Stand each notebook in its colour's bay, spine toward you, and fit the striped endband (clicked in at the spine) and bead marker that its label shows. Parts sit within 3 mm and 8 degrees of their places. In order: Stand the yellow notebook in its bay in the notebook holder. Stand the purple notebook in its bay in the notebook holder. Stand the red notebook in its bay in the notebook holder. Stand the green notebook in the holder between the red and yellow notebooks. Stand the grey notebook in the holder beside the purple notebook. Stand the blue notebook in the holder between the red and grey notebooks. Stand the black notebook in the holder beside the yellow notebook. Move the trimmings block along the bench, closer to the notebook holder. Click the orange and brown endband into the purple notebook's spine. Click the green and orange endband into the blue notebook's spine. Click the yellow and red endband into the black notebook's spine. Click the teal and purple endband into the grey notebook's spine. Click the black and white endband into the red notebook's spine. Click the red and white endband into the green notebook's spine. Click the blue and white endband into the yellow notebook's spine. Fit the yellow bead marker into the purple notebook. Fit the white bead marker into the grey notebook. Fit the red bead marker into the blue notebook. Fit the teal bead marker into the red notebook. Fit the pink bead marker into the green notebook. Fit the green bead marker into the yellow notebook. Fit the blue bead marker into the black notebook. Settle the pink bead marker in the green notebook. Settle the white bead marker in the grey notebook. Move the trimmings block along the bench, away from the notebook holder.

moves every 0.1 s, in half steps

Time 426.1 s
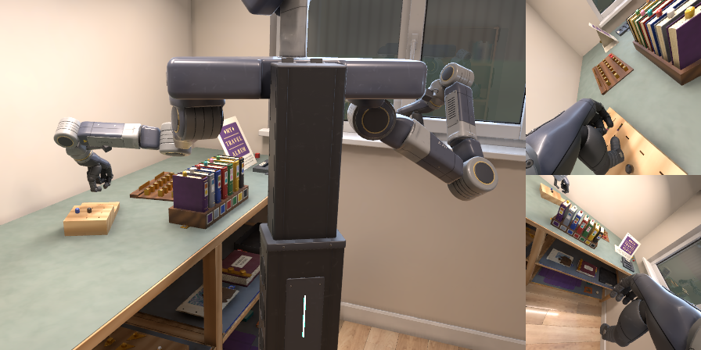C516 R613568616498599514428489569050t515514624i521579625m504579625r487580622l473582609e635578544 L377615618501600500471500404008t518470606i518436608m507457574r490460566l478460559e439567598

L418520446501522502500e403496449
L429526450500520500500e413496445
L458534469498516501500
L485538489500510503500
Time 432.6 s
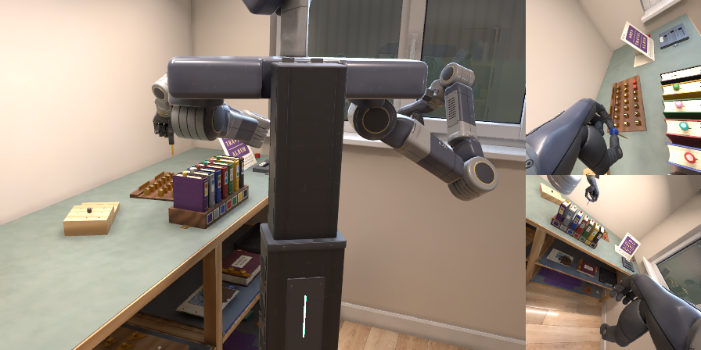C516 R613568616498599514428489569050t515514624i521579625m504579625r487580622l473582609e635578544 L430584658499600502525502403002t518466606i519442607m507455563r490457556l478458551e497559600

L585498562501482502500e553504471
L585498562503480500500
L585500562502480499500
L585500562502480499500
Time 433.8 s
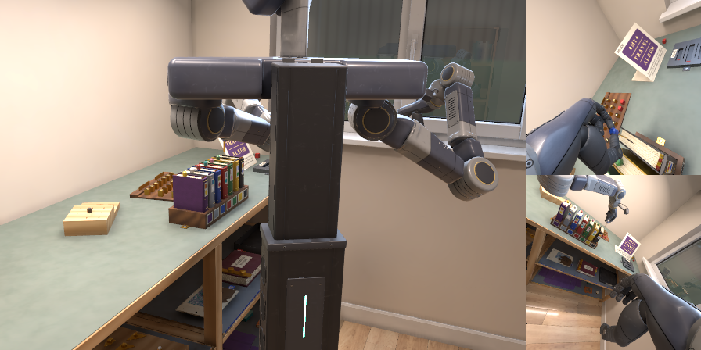C516 R613568616498599514428489569050t515514624i521579625m504579625r487580622l473582609e635578544 L469587687498600503554504416002t518466606i519442607m507455563r490457556l478458551e509560593

hold
L498500497
hold
hold
L495500496
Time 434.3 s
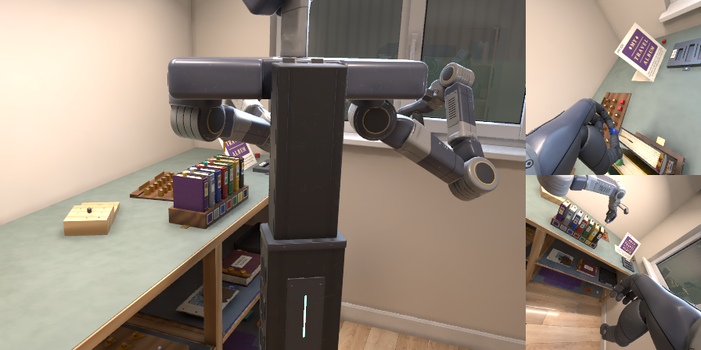C516 R613568616498599514428489569050t515514624i521579625m504579625r487580622l473582609e635578544 L469588687498600503554504416002t518466606i519442607m507455563r490457556l478458551e509560592

hold
hold
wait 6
L499496496
hold
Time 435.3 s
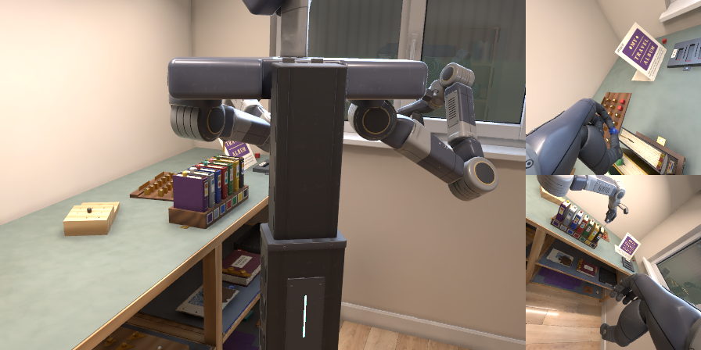C516 R613568616498599514428489569050t515514624i521579625m504579625r487580622l473582609e635578544 L469588687498600503554504416002t518466606i519442607m507455563r490457556l478458551e509560592

hold
L499498498
hold
L496502498
L496512498499500498500
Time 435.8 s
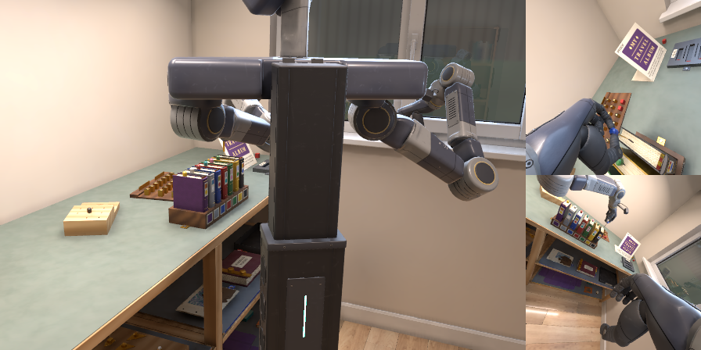C516 R613568616498599514428489569050t515514624i521579625m504579625r487580622l473582609e635578544 L469588687498600503554504416002t518466606i519442607m507455563r490457556l478458551e509560592

L496522498498500497500
L496522498
L498518497
L498514497
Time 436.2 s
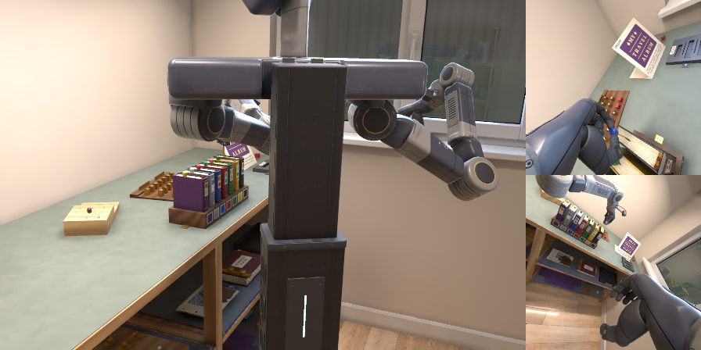C516 R613568616498599514428489569050t515514624i521579625m504579625r487580622l473582609e635578544 L469593687499600502554502416002t518466606i519442607m507455563r490457556l478458551e508562592

L498512497502500499500
L498508497
hold
hold
hold
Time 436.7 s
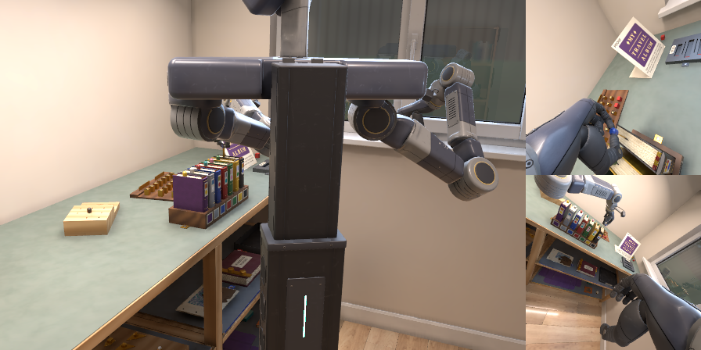C516 R613568616498599514428489569050t515514624i521579625m504579625r487580622l473582609e635578544 L469594687500600502554502416002t518466606i519442607m507455563r490457556l478458551e508563592

L498508497
L498518497
L498524497
L499526498
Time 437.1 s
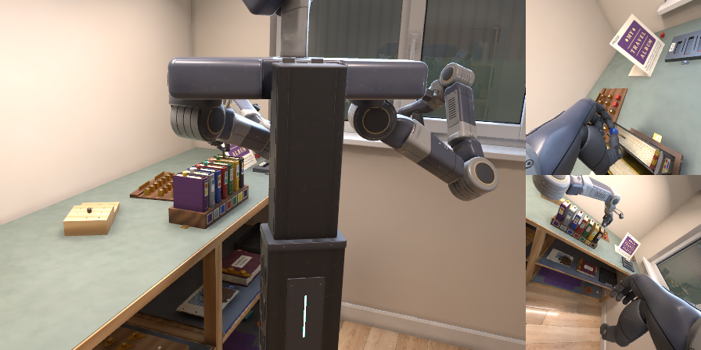C516 R613568616498599514428489569050t515514624i521579625m504579625r487580622l473582609e635578544 L469598687500600502554502416002t518466606i519442607m507455563r490457556l478458551e508565591

L499524498
L498520497e500504497
L498512497
L499506498t501496498i501505498
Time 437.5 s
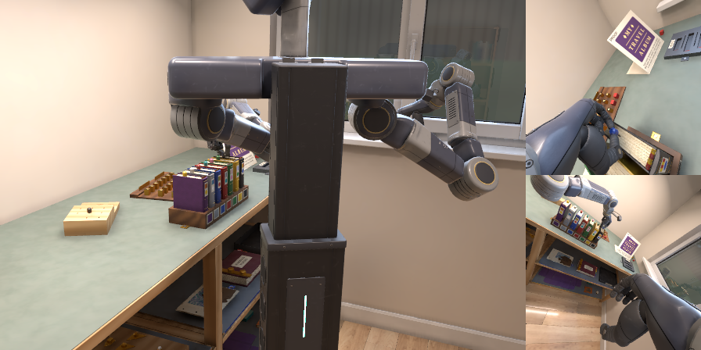C516 R613568616498599514428489569050t515514624i521579625m504579625r487580622l473582609e635578544 L469602687500600502554502416002t518466606i519442607m507455563r490457556l478458551e508567591

Lt500499499i500502499
Lt500501500i500499500
L498498497t500502501i500498500
Lt500504500i500497500
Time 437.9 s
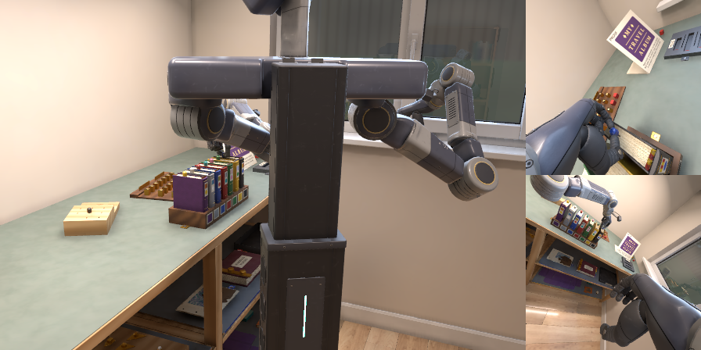C516 R613568616498599514428489569050t515514624i521579625m504579625r487580622l473582609e635578544 L469602687500600502554502416005t518467606i518440608m507455563r490457556l478458551e508567591

hold
Lt500502500
Li500498500m500501502r500501502l500501501
Lt500499500
hold
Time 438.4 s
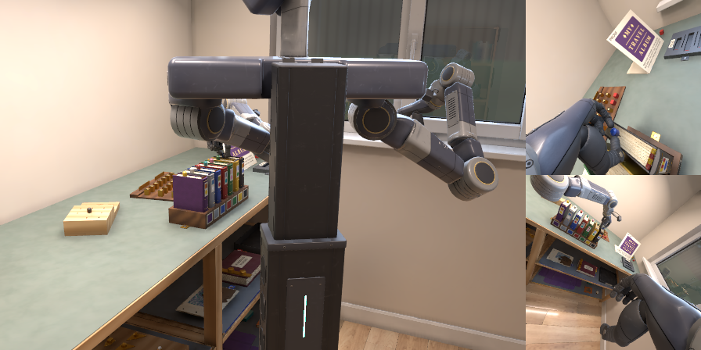C516 R613568616498599514428489569050t515514624i521579625m504579625r487580622l473582609e635578544 L469602687500600502554502416007t518469606i518437608m507456564r490458558l478459552e508567591

Lm500500501l500500501
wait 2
L493480490t499509501i498491500m500500504r500500502l501500502
L486464478t498512501i497483499m500500506r500500504l500500503
L473462453500498500500t498511501i498487499m500501507l501502505
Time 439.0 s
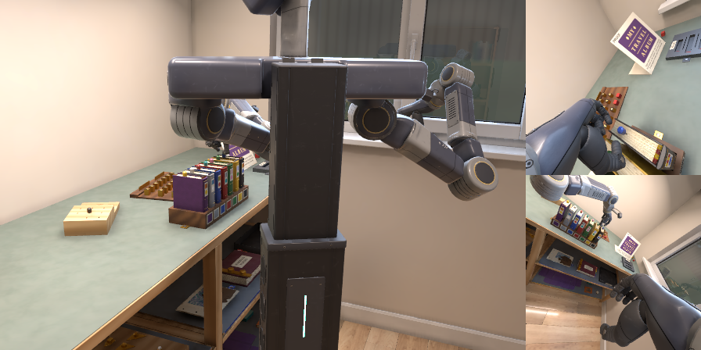C516 R613568616498599513428489569050t515514624i521579625m504579625r487580622l473582609e635578544 L467598684500600503554502416022t517478607i516425607m507456569r490458561l478459555e509566590

L460468428498496501500t498507500i499494500m500501505r500499503
L453472415497496500500r500500502l500500502e523504478
L451472412499496498500t500502500m500500502r500500502l500500502e521500482
L449470413499496498500e517500485
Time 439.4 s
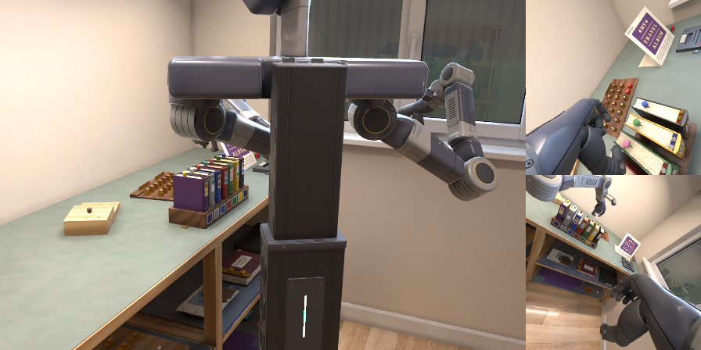C516 R613568616498599514428489569050t515514624i521579625m504579625r487580622l473582609e635578544 L457591666500600502557502418028t515483607i516423608m507457574r490458563l478460559e514567585

L450472415497496500500r500501501e510500490
L450472415497496500500r500501501e508498494
L449472413497496500500e504496499
L451470412r500501501e502490503
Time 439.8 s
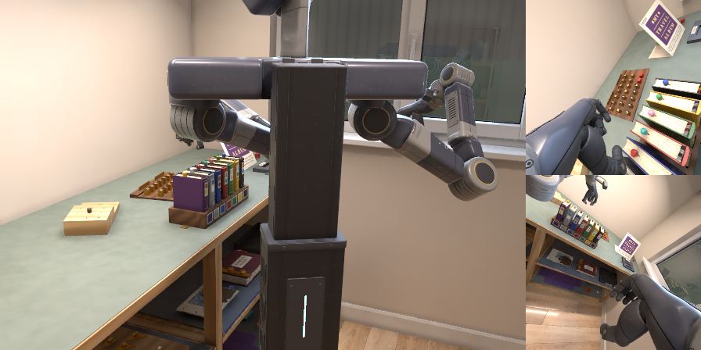C516 R613568616498599514428489569050t515514624i521579625m504579625r487580622l473582609e635578544 L447585648500600501559501419028t516483607i516423608m507457574r490459565l478461559e516567584

L450470415498496501500
L451472417497496500500r500501501
L455474421497496500500
L464478437
